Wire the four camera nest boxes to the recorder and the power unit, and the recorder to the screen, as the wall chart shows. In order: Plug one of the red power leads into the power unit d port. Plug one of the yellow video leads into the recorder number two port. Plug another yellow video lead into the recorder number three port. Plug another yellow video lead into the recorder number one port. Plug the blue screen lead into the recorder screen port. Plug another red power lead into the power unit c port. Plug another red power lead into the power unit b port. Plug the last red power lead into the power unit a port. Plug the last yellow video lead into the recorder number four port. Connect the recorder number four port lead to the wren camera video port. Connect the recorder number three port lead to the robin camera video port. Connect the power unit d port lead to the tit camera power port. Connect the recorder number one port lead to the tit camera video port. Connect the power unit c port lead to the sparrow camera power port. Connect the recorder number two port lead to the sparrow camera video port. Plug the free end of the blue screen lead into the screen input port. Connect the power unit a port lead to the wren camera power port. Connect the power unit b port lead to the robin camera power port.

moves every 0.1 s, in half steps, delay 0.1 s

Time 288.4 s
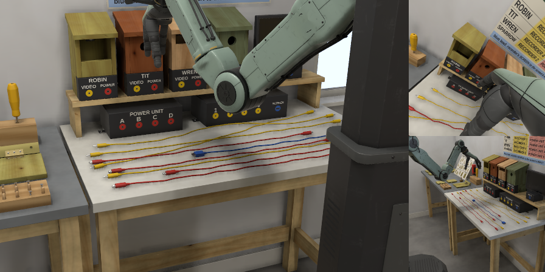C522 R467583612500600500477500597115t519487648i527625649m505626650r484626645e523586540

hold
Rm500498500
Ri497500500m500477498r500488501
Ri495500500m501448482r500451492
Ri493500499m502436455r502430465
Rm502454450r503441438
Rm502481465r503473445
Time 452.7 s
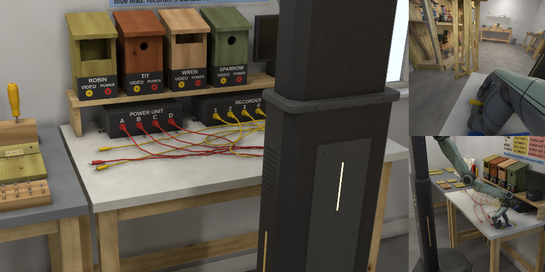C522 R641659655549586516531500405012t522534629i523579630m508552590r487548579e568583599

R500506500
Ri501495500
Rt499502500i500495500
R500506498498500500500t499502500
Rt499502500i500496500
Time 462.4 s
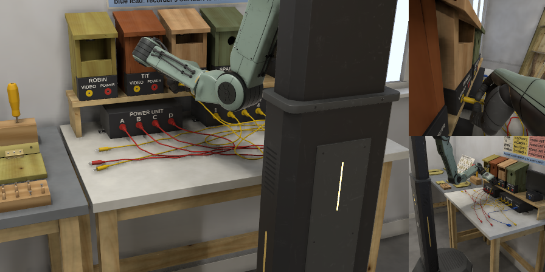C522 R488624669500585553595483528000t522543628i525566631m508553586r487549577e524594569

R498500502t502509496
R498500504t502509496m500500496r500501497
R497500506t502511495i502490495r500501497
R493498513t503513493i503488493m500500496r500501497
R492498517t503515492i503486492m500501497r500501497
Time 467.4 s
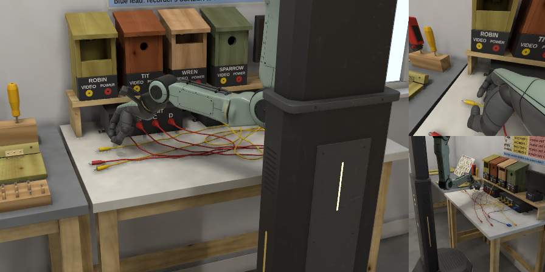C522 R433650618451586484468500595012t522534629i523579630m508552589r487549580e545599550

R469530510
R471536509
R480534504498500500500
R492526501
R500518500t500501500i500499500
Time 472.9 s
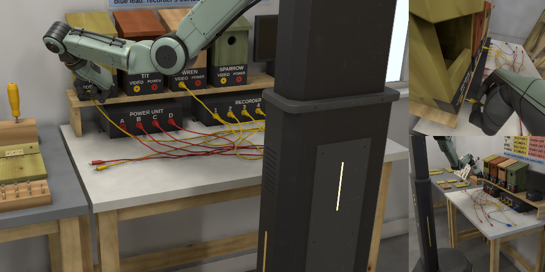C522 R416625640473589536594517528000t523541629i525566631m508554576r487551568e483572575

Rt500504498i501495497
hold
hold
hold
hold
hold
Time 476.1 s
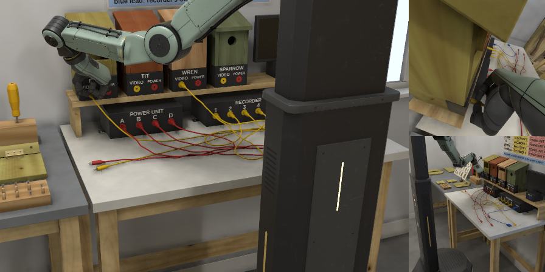C522 R414624644474592529594517529000t521542628i525566631m508554576r487552568e479567579

R504500496t500499500i499500500
R503500492i500501500
R505502487t500499500i500501500
R506506479i500502500
R505508473t501504499i500497498m500499514r500496512
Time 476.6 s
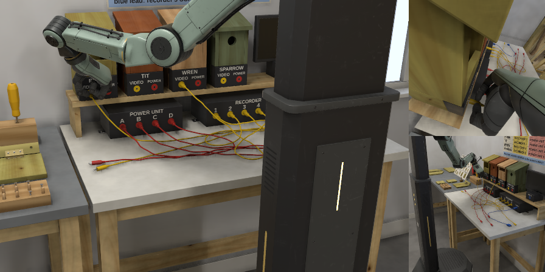C522 R415624643474592529594518529001t521540629i525567631m508554576r487552568e481569578

Rt502510496i501491495m500499511r500497509
Rt502512495i502489494m500500503r500499502
R498498504t502509496i502492496m500500496
hold
R499498506t502509496i502491495m500500496r500501497
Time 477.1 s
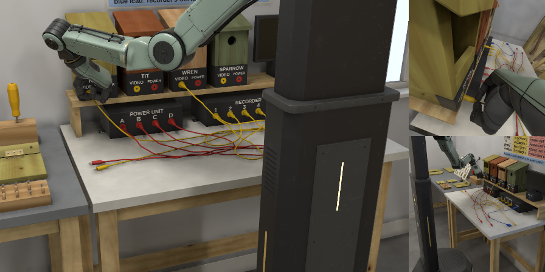C522 R415625639474592529594517529000t522545627i525564629m508553583r487550573e481570576

R495498511t502512495i502488494r500501497
R492498515t502514493i502486492m500500496r500501497
R490498517t503515492i503485491m500501497r500501497
R488496521t504517491i504482489
R489498523t505517490i504481488m500501498
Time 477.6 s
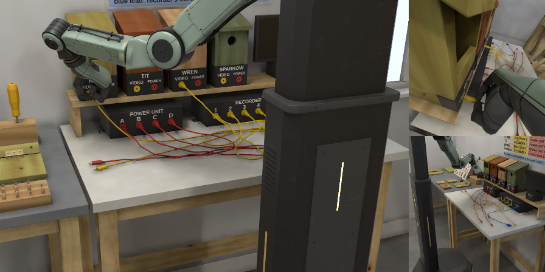C522 R415625640474592529594517529000t520546627i525565630m509553577r487551568e480569577

hold
R492498515t505517491
R493498511
R495498507
R497500506
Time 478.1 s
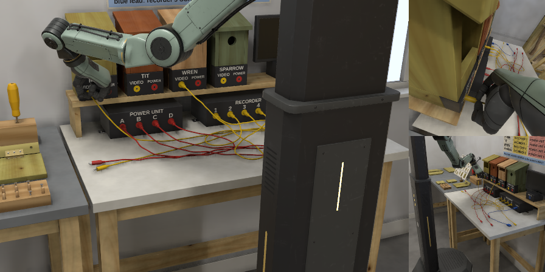C522 R415625641474592530594517529000t520547627i525565630m509554576r487551568e480568578

R497500506500498500500
hold
hold
R497500506t505514493i504484490m500500501
R498500504t503504498i501495495m500499506r500498505
R498500502t503492502i499509499m500498509r500499506
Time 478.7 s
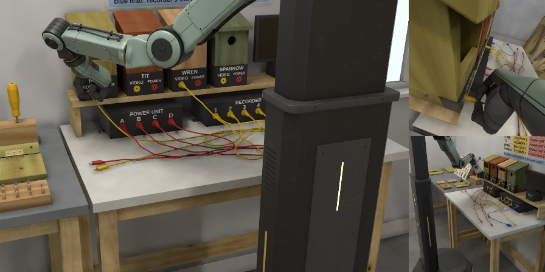C522 R415625641474592530594517529000t520547627i525565630m509554576r487551568e480569577

R498498502t502487503i498514500m499499508r500497509
R502490498500494500500t502486504i498514501r500499508
R507482487502490500500t500493500i499507501m500500503
R515474470504482498500m500500505
R523468455504476498500t500501499i500499500
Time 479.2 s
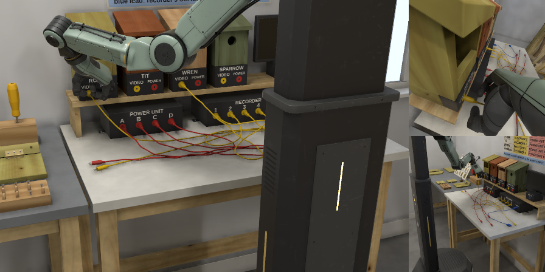C522 R416621638472592528591516537013t522533629i523580630m508552587r487549580e484574574

R530480444504470498500
R534496442506466497500
R536512446508464499500
R535524452508464499500
R531530456508464499500
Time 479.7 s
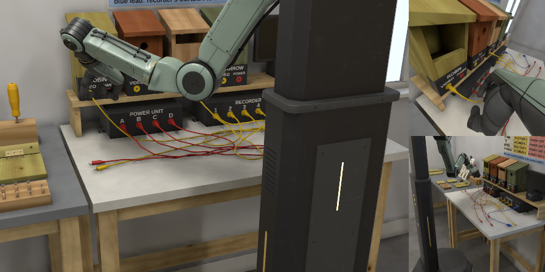C522 R424620624465591524577513562012t522534629i523579630m508552590r487549580e499586564

R530528460506464499500
R526526465506464501500
R526524467506464501500
R526522465506464501500
R526522465506464503500
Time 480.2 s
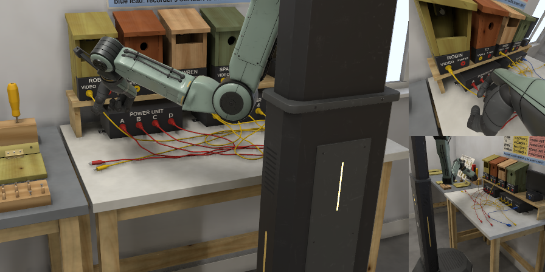C522 R432627612458589515548508588012t522534629i523579630m508552590r487549580e525597554

R528526463506464503500
R528528461506464503500
R530530458505464506500
R529536456505464506500
R518550462505464506500
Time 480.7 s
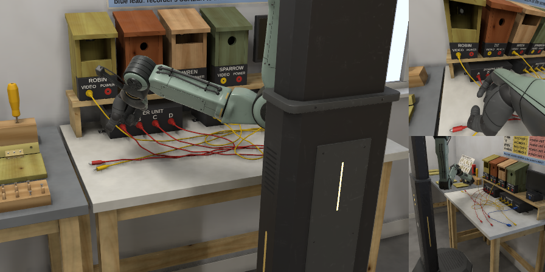C522 R438635602452588505518504598012t522534629i523579630m508552590r487549580e544599549

R505562469505464506500
R494560483503470506500
R487550491502478504500
R490532497502488502500
R494518499500494502500
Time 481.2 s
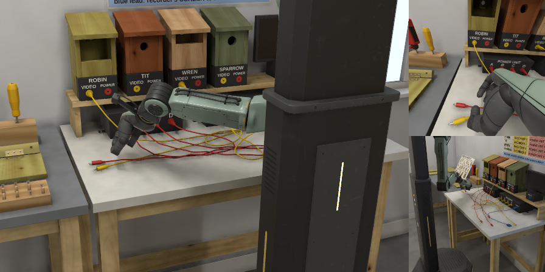C522 R438649595449586495490500599012t522534629i523579630m508552590r487549580e557598546

hold
hold
R500500502
hold
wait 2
R486504500500504500500t500501500
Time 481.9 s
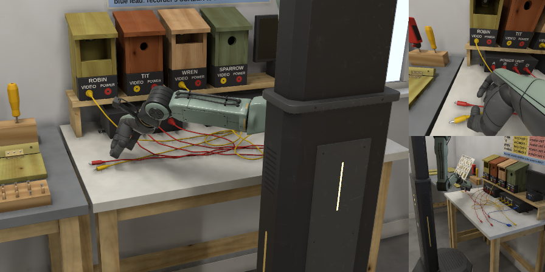C522 R437650595449586494489500599012t522534629i523579630m508552590r487549580e557598546

R472510499500510500500t500502499i500498499m500500499r500500499
R460520499500514500500t500501500i500499500m500501500r500499500
R456526501500516500500t500501500i500499500
R466524500500512500500t500504499i501496499m500500498r500500498
R482520500500506500500t500499500i500499500m500499500r500501500
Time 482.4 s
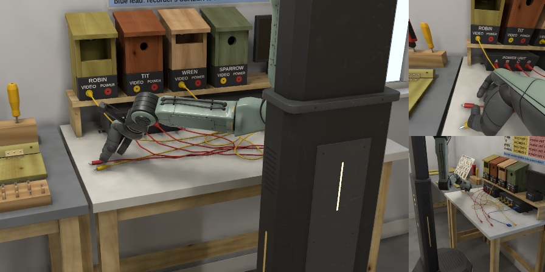C522 R429654596448586499499500600011t522535629i523578630m508553589r487548580e547599549

R494512503500504498500t500503499i500497499m500500499r500500499
R499504506500504500500t500499501i500501501m500500501r500500501
R497506512500506500500i500501501
R496510519500508500500r500500501
R496510521500508500500
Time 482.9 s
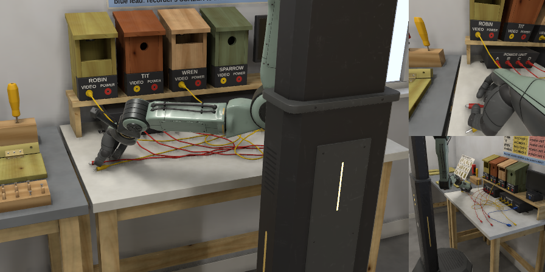C522 R426658598448586503505500600009t523536629i524577630m508552589r487548579e541599550

R498508518500508500500
R499506508
R500504498t499502500i500498500
R499504494t499505500i500495500
R499504492
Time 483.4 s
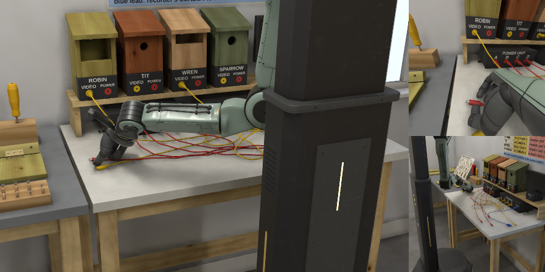C522 R426660601448585505509500600008t523537629i524577631m508552589r487548580e539599550

Ri500495500
Ri501495500
Ri501495500
Rt500502500i501495500
Rt499501500i500498499
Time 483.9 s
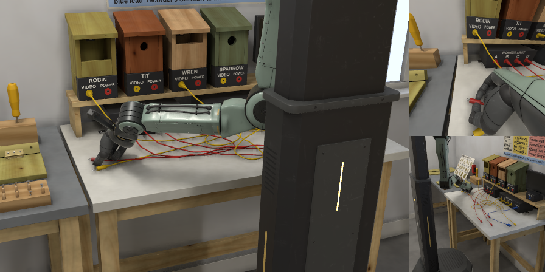C522 R426660599448585505509500600000t523541629i525569631m508552589r487548580e539599550

Rt500505498i501494497m500500497r500500497
Rt500509496i501491495m500500496r500500496
Rt501510496i502490495
Rm500500496r500500497
Rm500500496r500500497
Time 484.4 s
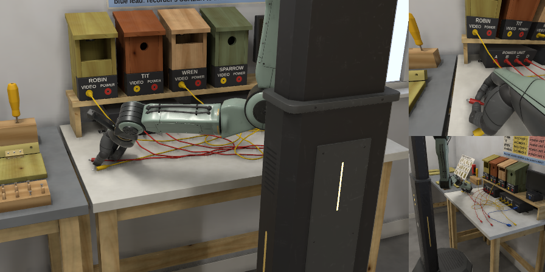C522 R426660599448586505509500600000t523542628i525567630m508552586r487549576e539599550

R500498500t500510496m500500496r500500497
R500490500500502500500m500500496r500501497
R504474500500506500500t500509496i501492496m500500496r500501497
R512460499500510500500t500506497i500494497m500500496r500501497
R520452498500516500500t500505498i500495498m500501497r500501497
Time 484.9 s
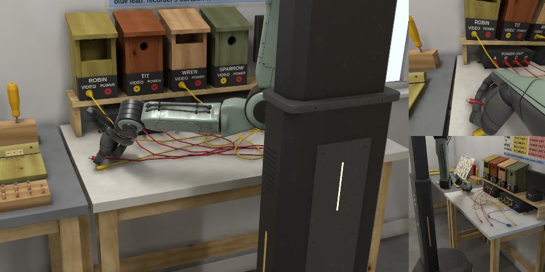C522 R426657599449586506511500599000t522542629i525567631m508552579r487549571e540599550

R522452498500522500500t501506497i501494497
R518462498500520498500t501507497i501493496m500501499r500501498
R514476498500516498500t501508496i502492495r500501499
R508488499500510500500t501509496i502491495
R504494500500504500500t501508496i502492496
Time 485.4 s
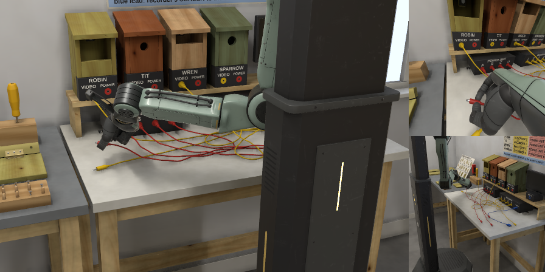C522 R432646599451586514528500596000t522542629i525567631m508554576r487551568e540599550

Rt501505498i501495498r500501499
hold
R500500500
Rt500505498
Rr500500501
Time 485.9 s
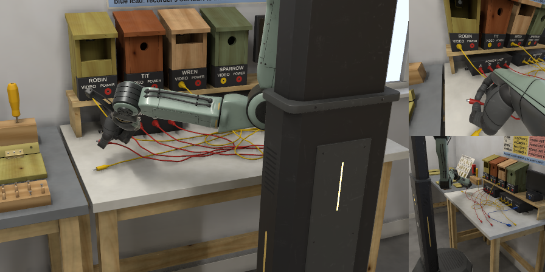C522 R432645599451586515530500595000t522542629i525567631m508554576r487552567e540599550

hold
R500496500500502500500
R500482502502508500500
R503462508504514500500
R507440523504524498500
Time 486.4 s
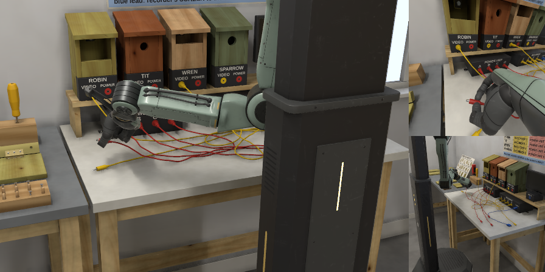C522 R432642600452586518534499594000t522542629i525567631m508554576r487552568e538599550

R508424537504530498500t501506497
R512422549504532496500t501507497i500493497
R517424558506532495500t501508496i500492496
R519428564506532495500t501509496i501492495
R522434570504532496500t502510495i502491495
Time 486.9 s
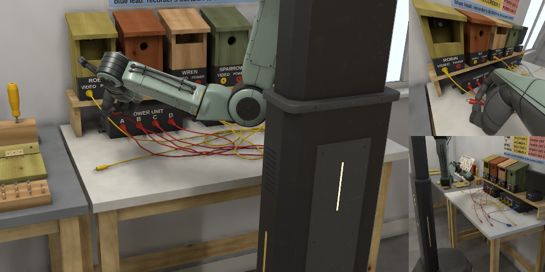C522 R436622613461586534558495581000t522542629i525566631m508554576r487552568e525597553

R528446571504534496500t502511494i502490494
R532456569505536493500
R536470566505536493500t501511495
R542484566503534494500
R550496565503534494500t501509496i502492495r500500499
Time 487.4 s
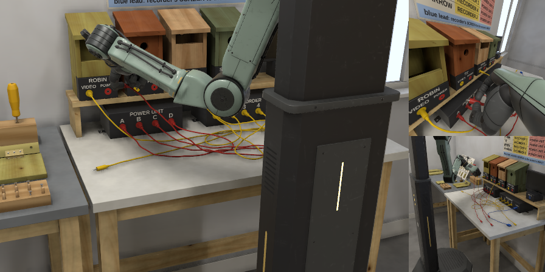C522 R446610632478586546581489558000t522542629i525566631m508554576r487552568e514593560

R558506564503532494500t501510495i502491495
R567518557504526496500t501511495
R574532550502518496500i501490494
R560544554502514498500
R539550560502514498500t501510495i502491495
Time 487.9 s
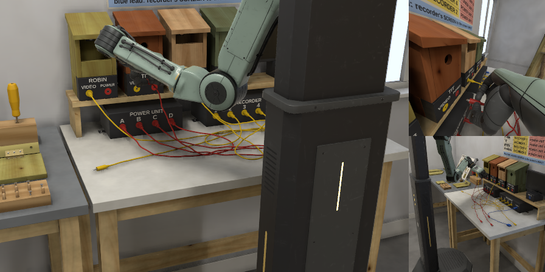C522 R463614647493586551591485538000t522542629i525566631m508554576r487552567e515593565

R514544557502514496500t501511495i502490495
R493530547502514498500
R489518529i502490494
R494508515500504500500
Rt501509496i502491495
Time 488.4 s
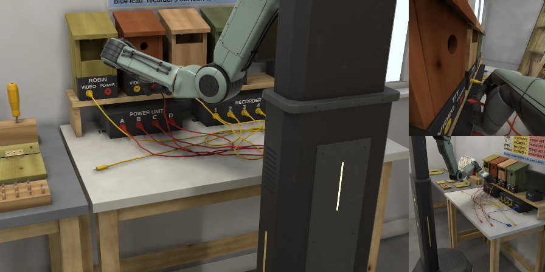C522 R467625661501585552595483527000t522542629i525566631m508554576r487552567e510589572

Rt501506497i501494497
Rt501505497i501495497
hold
hold
R500500500
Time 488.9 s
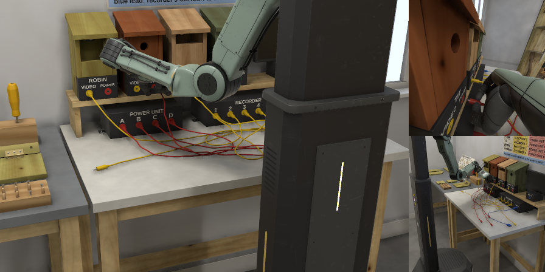C522 R467625661501585552595483526000t522542629i525566631m508554576r487552567e510589573

hold
R501498506496494498500
R499498510494490497500
R499500508
R499500506
R499498506
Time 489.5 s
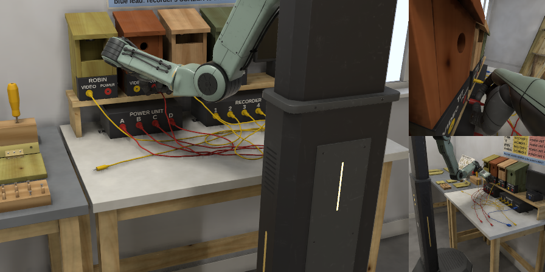C522 R467625662500587550593482531000t522542629i525566631m508554576r487552567e511589573

R496498504
R496498502
R496498502
R494498503t501507497i501494497
R494498503t501508497i502493496
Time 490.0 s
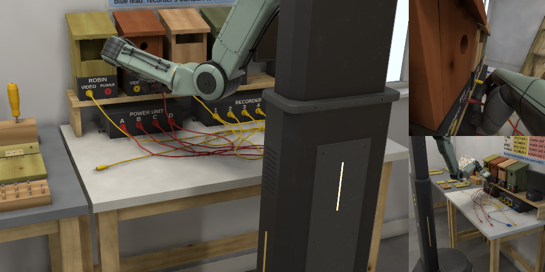C522 R466624663500587550593482531000t522542628i525567631m508554576r487552567e510589574

Rt501509497i502492496
R496498504t502510496i502490495
Ri501489494
Rt502510495
hold
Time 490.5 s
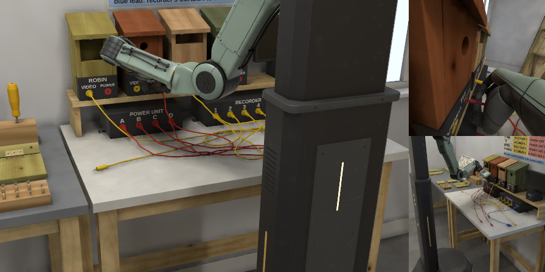C522 R465624663500587550593482531000t522543629i525567631m508554576r487552567e509588574

R498500502
hold
hold
R504502498
R509504493
R507504491t502509496i502491495
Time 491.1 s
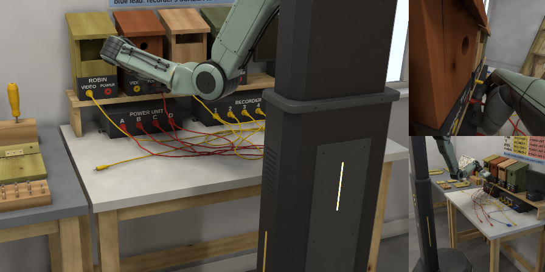C522 R466624663500587550593482531000t522543629i525567631m508554576r487552567e510589573

R503502494t501505498i501494497
R502500498t501504498i501495497
hold
hold
R496498500502502502500
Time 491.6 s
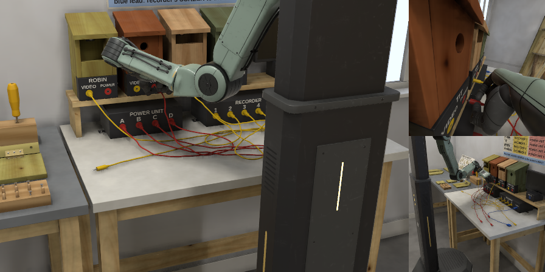C522 R467624662500587550593482531000t522542629i525567631m508554576r487552567e511589573

R492496503504504502500
R492496503504504502500
R496498504
R498500504
R499500506
